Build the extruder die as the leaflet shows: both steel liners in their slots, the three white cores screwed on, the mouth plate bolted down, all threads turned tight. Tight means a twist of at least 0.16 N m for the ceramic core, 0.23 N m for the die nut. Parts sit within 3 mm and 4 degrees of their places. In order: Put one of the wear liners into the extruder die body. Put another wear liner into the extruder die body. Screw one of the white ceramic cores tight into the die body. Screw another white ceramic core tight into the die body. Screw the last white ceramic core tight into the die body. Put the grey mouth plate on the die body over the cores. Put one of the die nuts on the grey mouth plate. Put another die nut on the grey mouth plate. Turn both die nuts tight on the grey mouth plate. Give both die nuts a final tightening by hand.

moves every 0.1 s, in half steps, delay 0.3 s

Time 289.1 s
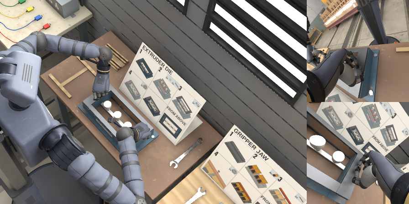C560 R507939452500600499561500579011t518529606i518565608m506545563r490541556l478541551e506888351 L458939507500600500508500600012t518472607i518436608m506455562r490458556l478458551e391884540

R506500500501424501500m500499507r500500506l501499505 L503502500500422500500m500500506r500501505l501503505
R503502500501424501500m500500506 L501502499501426499500m500500506l501502506
R501502501501422501500r500500504l500500503 L500502497500426497500m500500505r500500502e425524482
R500502500500418503500l500500502 L500502497499420499500m500501504r500500502l500500503e425558456
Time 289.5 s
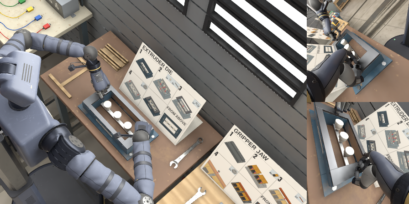C560 R507939452501600499501501600012t517528606i518566608m506543569r490540560l478540554e512874348 L457939508499600500445500584013t517473606i517434608m506456567r490459560l478460553e374885543

R500502500500412503500r500500502l500500502 L497504500500414500500e435562449
R500502500501406501500 L499504499501406501500r500500502
R500502500501400501500m500500501 L500502497501400501500r500500502l500500501
R500502500500396500500 L500502497501396501500
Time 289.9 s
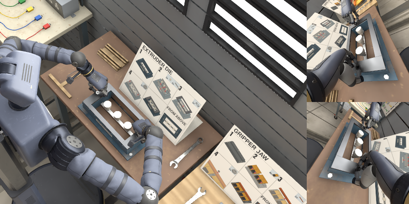C560 R507939452500600499444501583012t517528606i518566608m506543574r490540565l478540558e516873354 L457939508500600499408501539012t517473606i517434608m506456573r490459563l479461558e363892538

R501504499499394499500 L500504497501394501500r500500502
R500504497499394499500e515500612 L499504499501394501500
R500502497499398499500t500502500i500497499 L499502496501396501500t500497500i500503500
R503502497499428499500t500505500i500494499 L499504496501428501500t500495500i501505500
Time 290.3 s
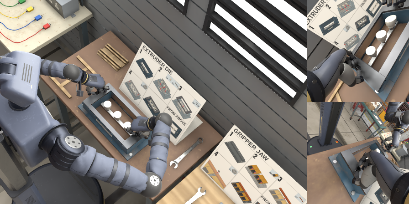C560 R506939453500600501403500522012t517528606i518566608m506543574r490540566l478540559e519878370 L457939508500600499406500466012t517473606i517434608m506457574r490459565l478461559e360906526

R503504497497468500500e503496545 L501504496503468503500i501505500
Ri500495500 Lt500498500i501505500
R500504500499504499500t500498500i500500499 L503502497501504501500t500501499i500501499
R501504499500538500500t501501499i501498499m500500499r500500499 L501504499500540503500t500498498i500503498m500500499r500500498l500500499
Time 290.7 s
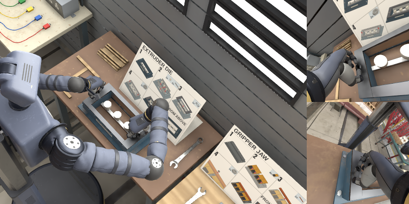C560 R506939453499600500408499462007t517531606i518563608m506543574r490540566l478540559e521878387 L456939508501600499443500418008t517470607i518437608m506457574r490459566l478461559e370918509

R503504500501578499500t501504497i501496497m500500497r500500497l500500497 L504504499500580503500t501494497i501505496m500500497r500500497l501500497
R504504499500600500500t501507497i501494497l501500497 L504502499500600500500i501506497
R504502499500606500500m500500497r500500497e492492424 L504500499499604499500t500493497i501507497m500500497r499500497l501499497
R506502497500606500500t500507497i501492497m500500497r500500497l501501498 L506500497497604500500t500493497m500500497r499500497l501499497
